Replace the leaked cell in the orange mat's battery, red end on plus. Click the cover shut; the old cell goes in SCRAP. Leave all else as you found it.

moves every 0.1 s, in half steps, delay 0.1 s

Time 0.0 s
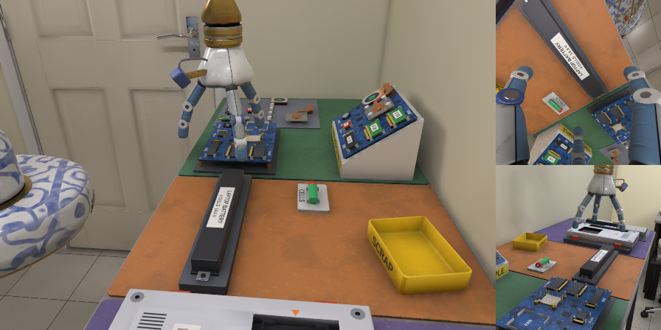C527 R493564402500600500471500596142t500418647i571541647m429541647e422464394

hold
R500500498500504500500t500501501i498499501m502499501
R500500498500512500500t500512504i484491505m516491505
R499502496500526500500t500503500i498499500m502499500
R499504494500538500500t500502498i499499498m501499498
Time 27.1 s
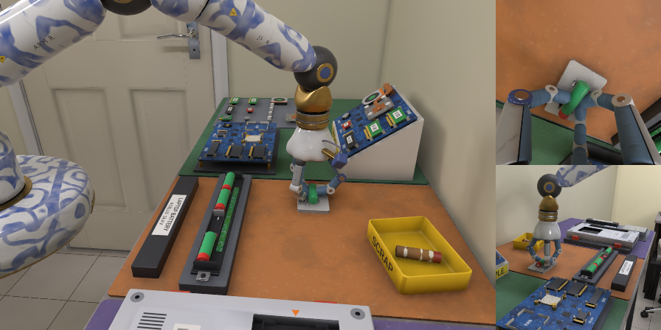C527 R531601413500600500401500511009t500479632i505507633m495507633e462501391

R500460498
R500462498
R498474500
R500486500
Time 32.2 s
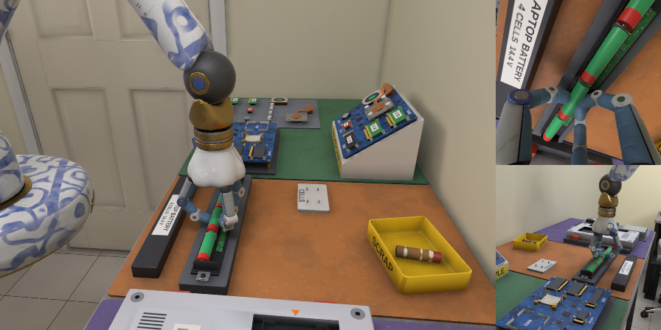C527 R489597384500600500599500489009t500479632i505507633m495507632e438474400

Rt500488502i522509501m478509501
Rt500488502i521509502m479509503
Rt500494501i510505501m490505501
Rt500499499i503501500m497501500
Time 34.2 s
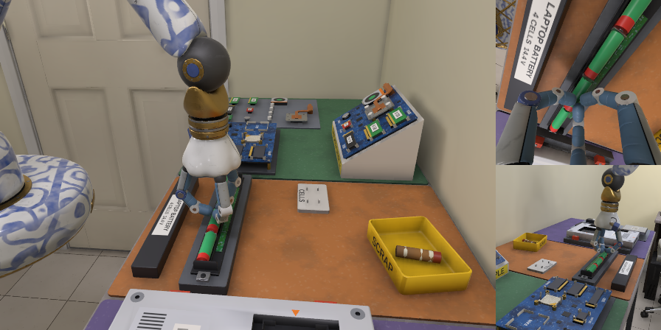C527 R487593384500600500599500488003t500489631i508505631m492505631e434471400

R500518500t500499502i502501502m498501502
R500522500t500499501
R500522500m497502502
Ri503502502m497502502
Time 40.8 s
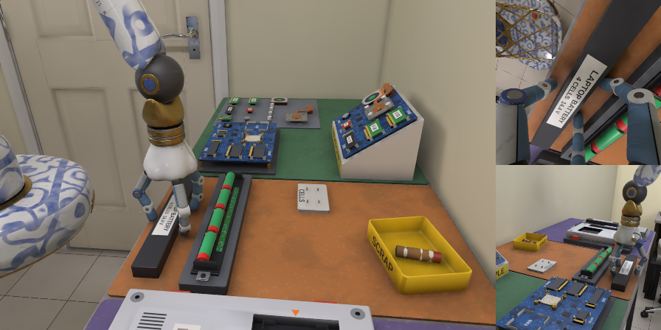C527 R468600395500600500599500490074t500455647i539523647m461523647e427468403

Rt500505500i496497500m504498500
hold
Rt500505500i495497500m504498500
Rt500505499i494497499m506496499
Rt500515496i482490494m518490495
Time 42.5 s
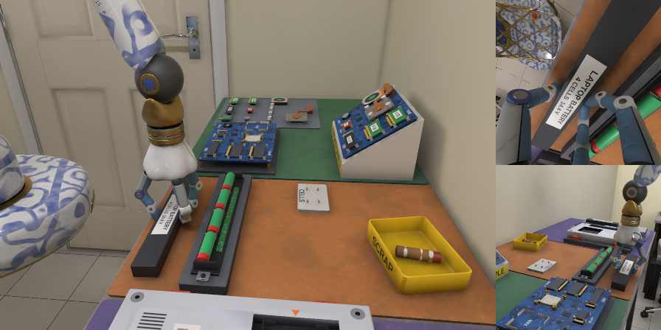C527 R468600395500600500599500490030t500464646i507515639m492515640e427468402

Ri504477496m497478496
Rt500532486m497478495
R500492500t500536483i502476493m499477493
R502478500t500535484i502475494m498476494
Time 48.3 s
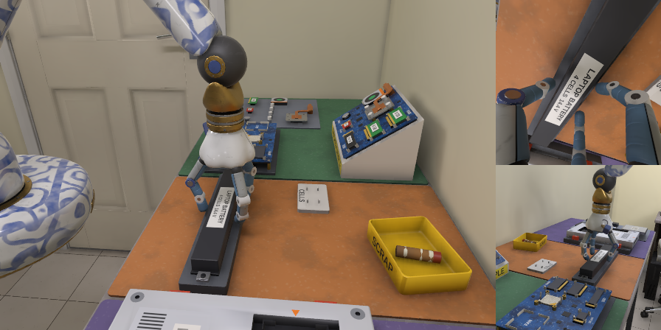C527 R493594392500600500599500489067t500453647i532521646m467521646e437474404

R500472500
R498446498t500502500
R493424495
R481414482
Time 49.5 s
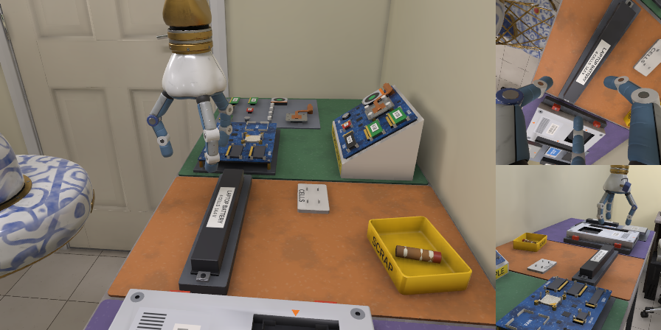C527 R483562383500600500599500488088t500448647i545526647m455526647e413461395

hold
R500500500
hold
hold
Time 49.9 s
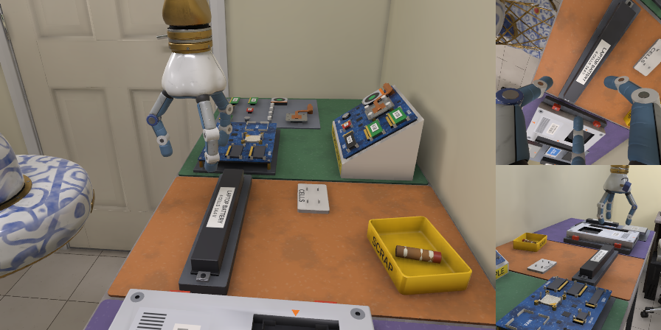C527 R483562383500600500599500488088t500448647i545526647m455526647e413461395

hold
hold
hold
hold
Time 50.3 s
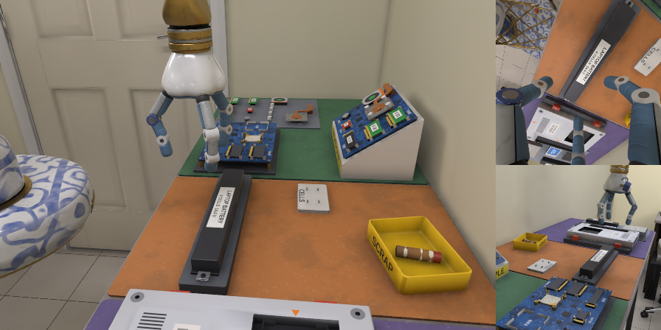C527 R483562383500600500599500488088t500448647i545526647m455526647e413461395

done
